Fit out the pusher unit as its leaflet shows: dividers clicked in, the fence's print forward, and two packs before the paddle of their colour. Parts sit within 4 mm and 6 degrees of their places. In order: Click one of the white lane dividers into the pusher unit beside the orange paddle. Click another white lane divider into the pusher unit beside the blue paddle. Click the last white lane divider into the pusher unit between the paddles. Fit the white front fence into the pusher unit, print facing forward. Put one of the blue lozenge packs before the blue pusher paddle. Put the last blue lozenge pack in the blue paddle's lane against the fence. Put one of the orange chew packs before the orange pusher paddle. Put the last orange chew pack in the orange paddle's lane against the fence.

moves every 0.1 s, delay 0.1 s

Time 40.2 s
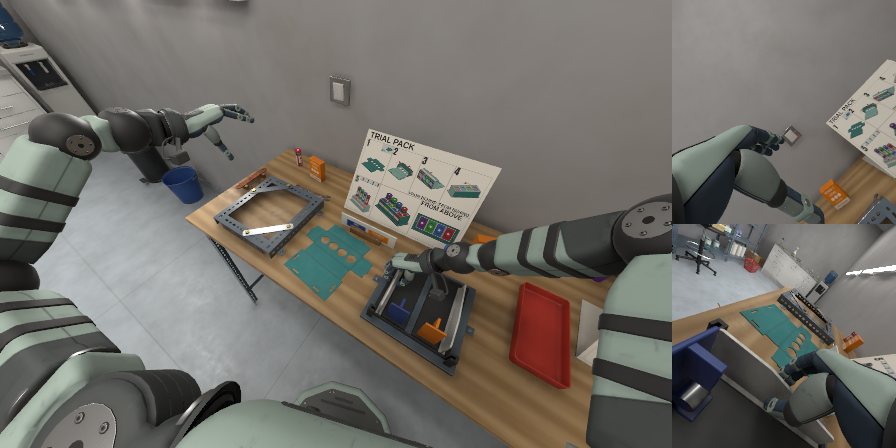C549 R542643323486598489423496563018t512525604i520555605m505554605r492534554e584540280 L444564373544580542452560436081t513510603i518411604m503410605r489410602e384567280

R501466498
R501459498t500497500i500502500m500503500r500500501
R501462499t500496500i500504500m500504500
R501469499t500498500i500502500m500502500
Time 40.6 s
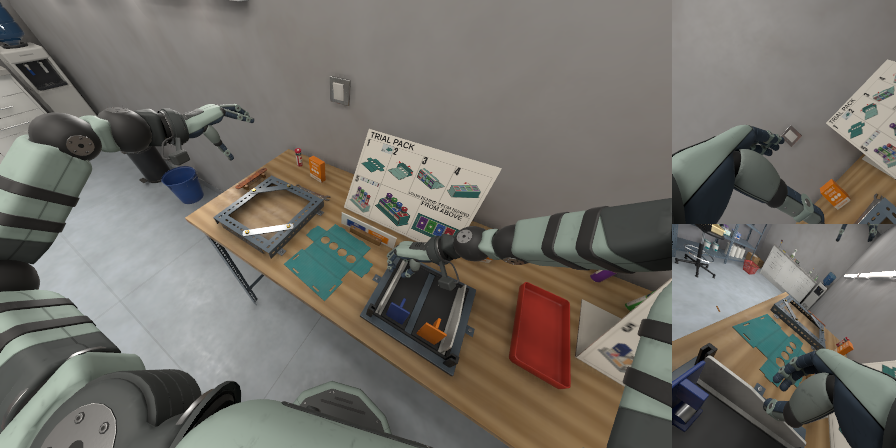C549 R542629324486598490423496563021t512523604i520556605m505556605r492534555e583530274 L444564373544580542452560436081t513510603i518411604m503410605r489410602e384567280

R501476499t500496500i500504500m500504500
R501482499
R501490499
hold
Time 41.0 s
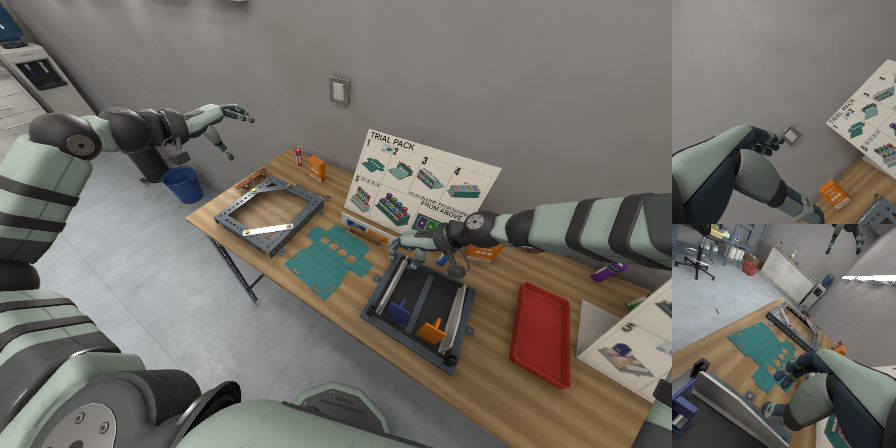C549 R542619324486598489423496563029t512519604i520560605m505560605r492534556e582524268 L444564374544580542452560436081t513510603i518411604m503411605r489410602e384567280

hold
hold
B499496500
B498489500
B496480500
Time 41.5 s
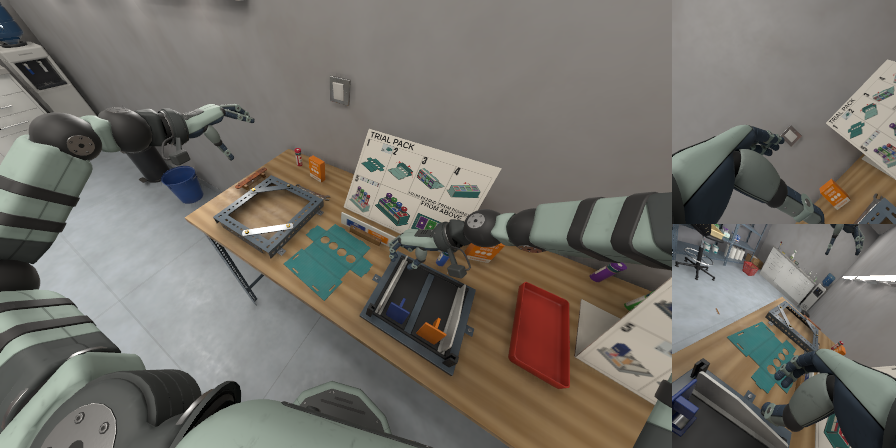C549 R543619323486598489423496563030t512518604i520561605m505561605r492534556e584523267 L445565373544580542452560436081t513510603i518411604m503411605r489410602e386567280

B494472500
B492465500
B491458500
B490452500
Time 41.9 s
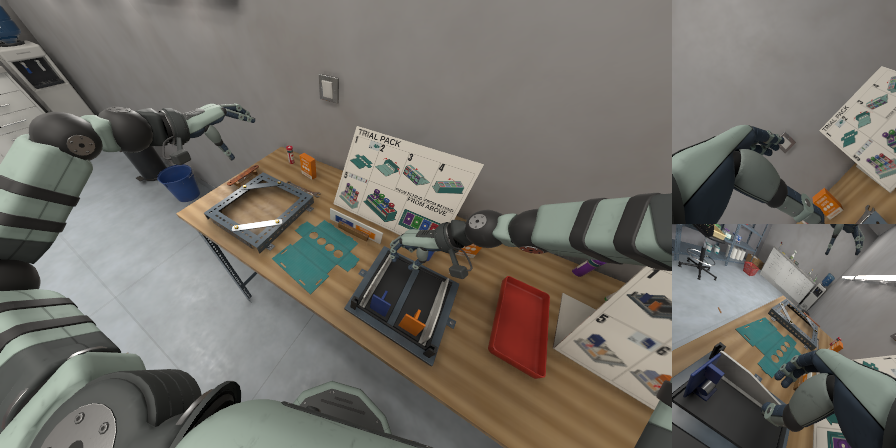C549 R543619323486598489423496563030t512518604i520561605m505561605r492534556e581523268 L445564373544580542452560436081t513510603i518411604m503411605r489410602e383567281

B489446500
B488441499
B487437499
B486435500
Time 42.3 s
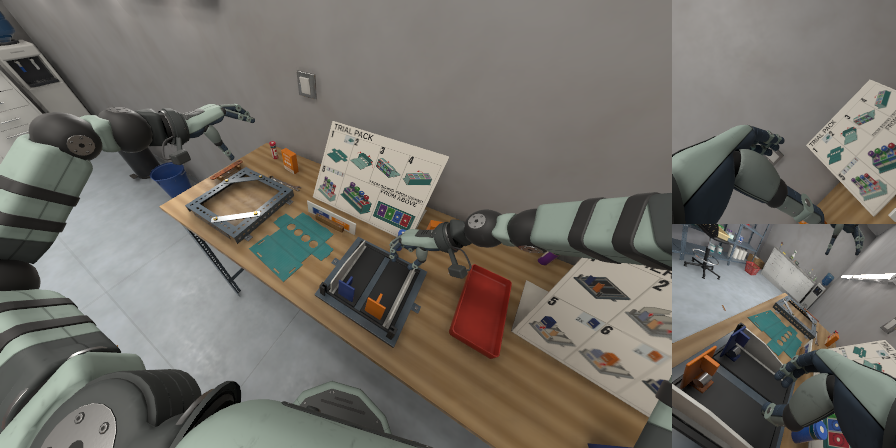C549 R543619323486598489423496563030t512518604i520561605m505561605r492534556e583523267 L445564373544580542452560436081t513510603i518411604m503411605r489410602e385567280

B486432500
B486431500
B486431500
B486433500
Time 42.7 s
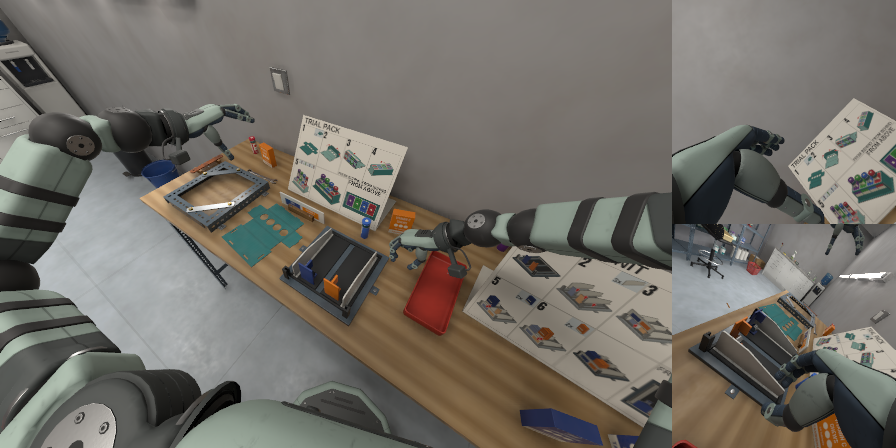C549 R542619324486598489423496563030t512518604i520561605m505561605r492534556e582523268 L444564373544580542452560436081t513510603i518411604m503410605r489410602e384567280

B486434500
B486436500
B487440499
B489445499
